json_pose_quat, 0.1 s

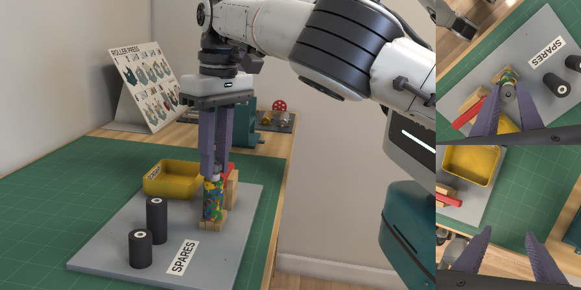R 378 -410 205, 0 0 -100, 0 -100 0, 60. L 437 -120 129, 0 0 -100, 72 69 0, 26. Camera 450 551 393, -3 -95 -31, -100 1 4
{"right": {"position": [0.378, -0.410, 0.205], "rotation": [0.000, 1.000, 0.000, 0.001], "gripper": 0.060}, "left": {"position": [0.437, -0.120, 0.129], "rotation": [0.001, 0.391, 0.920, 0.000], "gripper": 0.026}}

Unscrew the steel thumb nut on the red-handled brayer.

{"left": {"rotation": [0.001, 0.167, 0.986, -0.002], "gripper": 0.016}}
